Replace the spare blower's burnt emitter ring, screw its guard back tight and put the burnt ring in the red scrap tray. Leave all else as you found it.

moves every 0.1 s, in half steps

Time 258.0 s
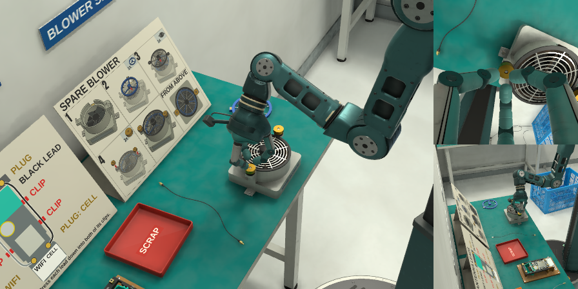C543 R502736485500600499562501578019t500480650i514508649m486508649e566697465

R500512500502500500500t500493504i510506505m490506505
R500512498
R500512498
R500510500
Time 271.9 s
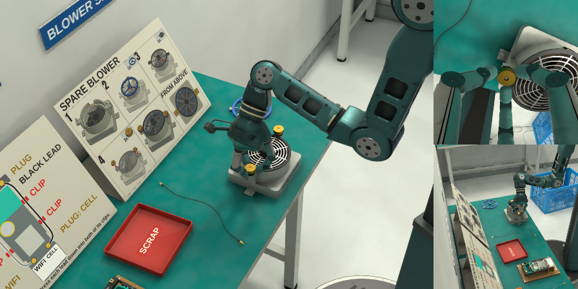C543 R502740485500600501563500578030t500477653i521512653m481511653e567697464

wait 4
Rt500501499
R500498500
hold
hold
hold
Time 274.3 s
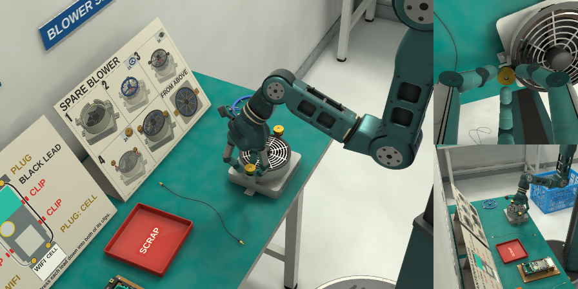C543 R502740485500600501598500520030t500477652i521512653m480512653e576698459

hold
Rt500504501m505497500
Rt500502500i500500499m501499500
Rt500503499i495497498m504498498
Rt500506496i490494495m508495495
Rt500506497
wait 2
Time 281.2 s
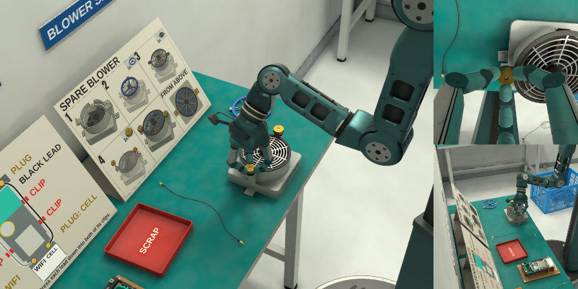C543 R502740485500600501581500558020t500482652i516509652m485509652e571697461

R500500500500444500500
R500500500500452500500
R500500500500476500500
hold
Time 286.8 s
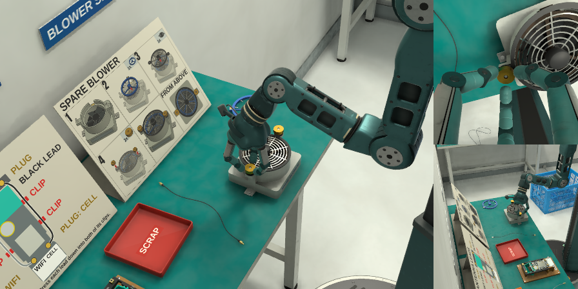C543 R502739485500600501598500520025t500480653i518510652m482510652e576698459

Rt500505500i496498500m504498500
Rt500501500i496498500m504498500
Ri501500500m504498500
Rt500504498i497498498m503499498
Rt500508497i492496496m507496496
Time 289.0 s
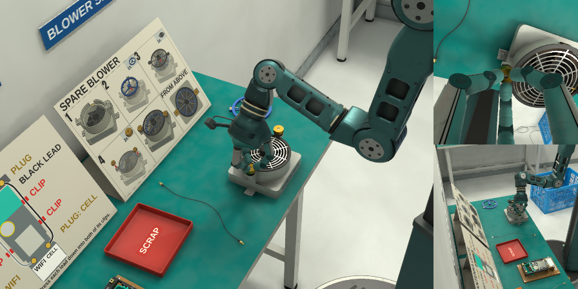C543 R502738485499600501565500576012t500488651i513508651m488507651e568697464

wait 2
R500500500500500500500
hold
R500498500
hold
R500500500
hold
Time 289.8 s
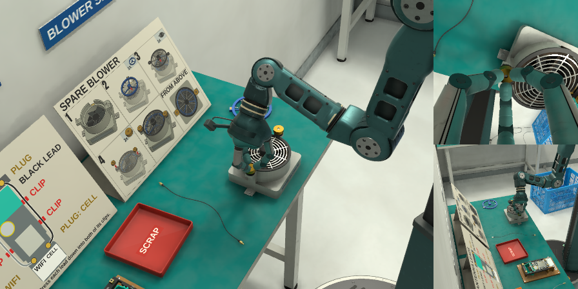C543 R502738485499600500562500578012t500488651i513508651m488507651e567697464

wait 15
Rt500505497i490494495
Rt500500499i495497497m504498497
Rt500493501i503501500m497502500
Rt500489502i507504501m493504501
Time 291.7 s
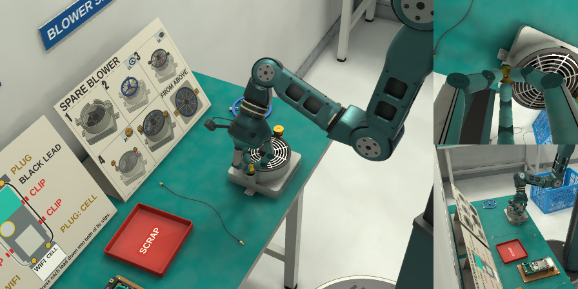C543 R502739485499600500562500578015t500484651i514508651m487508651e567697464

Ri508505502m492505502
Ri505503501
Rm498501501
hold
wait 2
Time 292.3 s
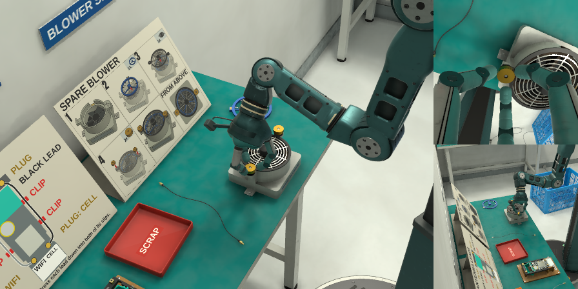C543 R502738485499600500562500578030t500477653i520512652m480512653e567697464

R500500500500508500500
R500500500500530500500
R500500500500552500500
R500500500500554500500
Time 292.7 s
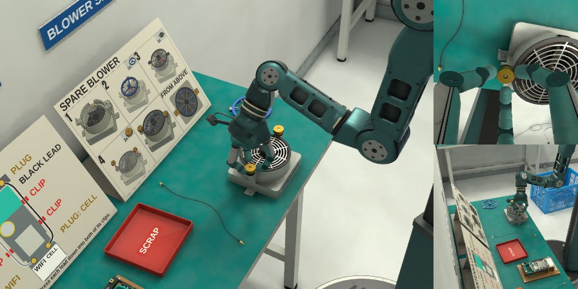C543 R502739485499600500580500560030t500477653i520512652m480511653e570697462

R500500500500532500500
hold
hold
hold
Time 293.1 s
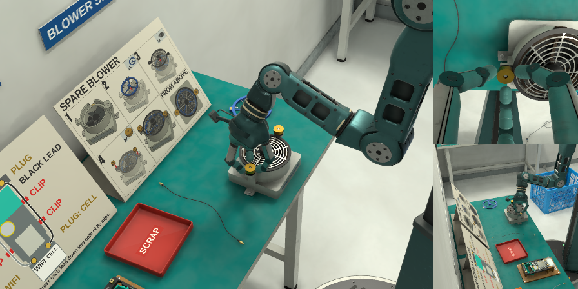C543 R502739485500600501585500552030t500477653i520512652m480511653e572697461

hold
hold
hold
Rt500504500i497498500m504498500
Rt500505500i496498500m505497500
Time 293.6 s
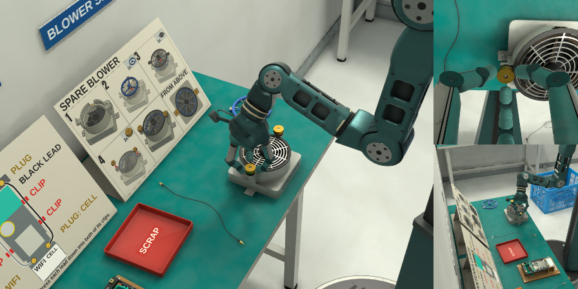C543 R502739485499600501585500552029t500478653i520511652m481511653e572697461

Rt500505500i496498500m505497500
Rt500505500i496498500m505497500
Rt500505500i496498500m505497500
Rt500501500i496498500m501500499
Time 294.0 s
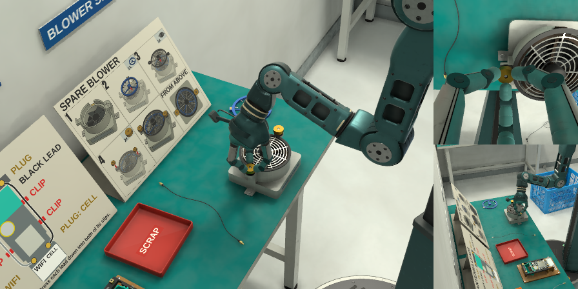C543 R502738485499600501585500552017t500484653i515509653m486508653e572697461

Ri495497500
Rt500504498i497498498m505497497
Rt500508497i493496496m510494496
Ri493496495m510494496
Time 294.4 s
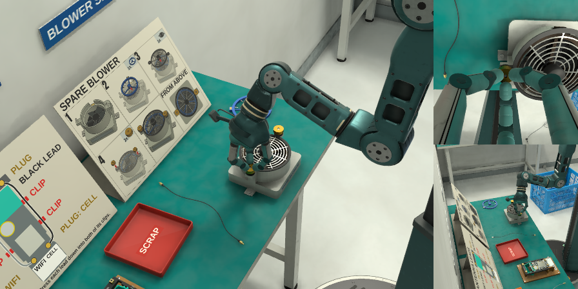C543 R502738485499600501585500552011t500488651i512507652m488507652e572697461

Rt500505498i493496496m510494496
R498500500t500506497i492495495m511494495
Rt500507497i491495495m512493494
hold
Rt500507496i490494494
Rt500508496i489494494m513493493
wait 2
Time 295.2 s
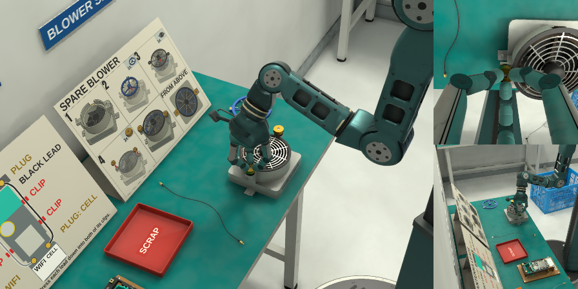C543 R502738485500600500585500552010t500488652i512507652m488507652e572697461

R498500500500494502500
R500500500500470502500
R500500500500448500500
R498500500500446500500t500506497i492495495m510494494
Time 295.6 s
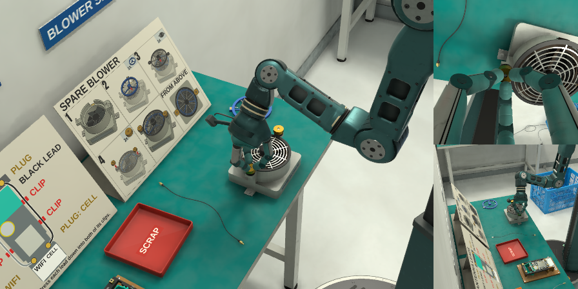C543 R502738485499600500570500572010t500488652i512507652m488507652e569697463

R498500500500468500500t500505497i493496496m510495495
Rt500506497i491495495m511494494
R500500500500498500500t500507496i490494494m512493493
hold
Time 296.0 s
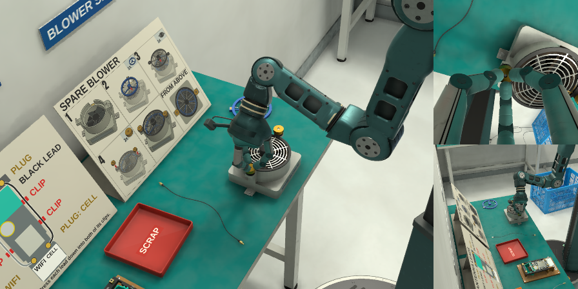C543 R502738485499600500562500578010t500487652i512507652m488507652e567697464

Rt500505498i493496496m509495495
hold
hold
R500498500
hold
R500500500
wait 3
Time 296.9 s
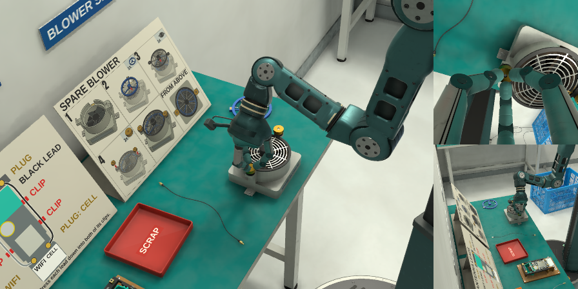C543 R502738485499600500562500578010t500488652i512507652m488507652e567697464

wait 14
Rt500500499i498499498m503498497
Rt500493500i504502500m496502499
Rt500489501i508504501m492505501
Ri508505501m491505501
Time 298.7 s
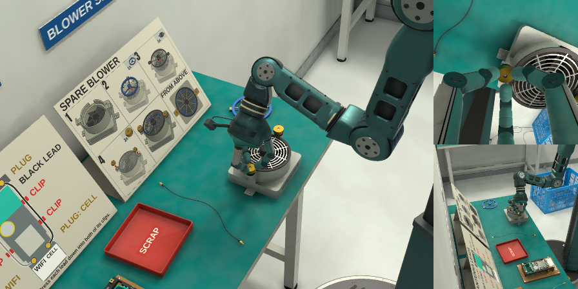C543 R502738485499600500562500578023t500479652i517510652m484509652e567697464

Rm494503501
Ri502501500
hold
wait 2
R500500500500508500500
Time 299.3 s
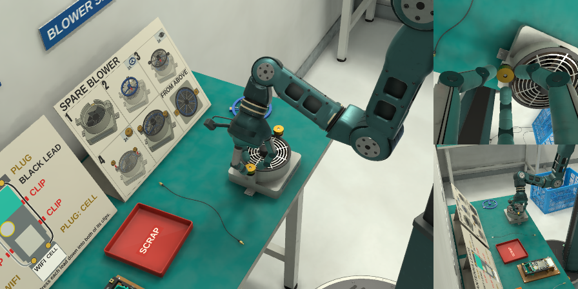C543 R502738485499600500563500578030t500476653i520512652m480512653e567697464

R500500500500530500500
R500500500500552500500
R500500498500562500500
R500500498500564500500
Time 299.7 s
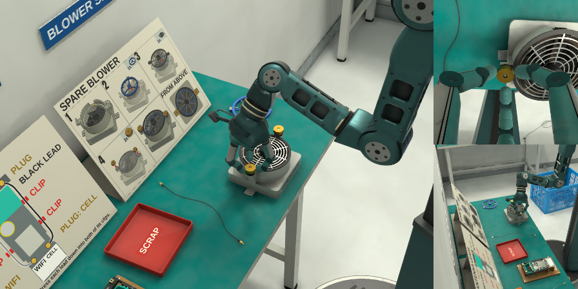C543 R502738485500600500584500554030t500476653i520512652m480512653e571697462

R500500500502562502500
R500500500502554502500
R500500498500532500500
hold
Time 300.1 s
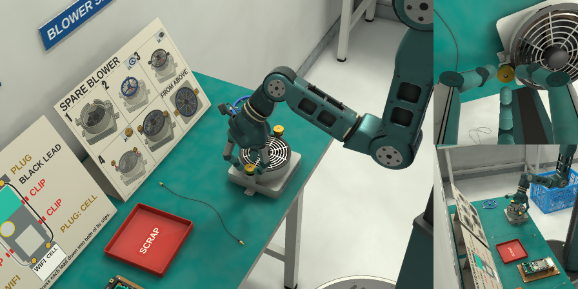C543 R502738485500600501598500519030t500476653i520512652m480512653e576698459

hold
hold
R500500500
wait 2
Rt500505500i497498500m503498500
Rt500506500i496498500m504497500
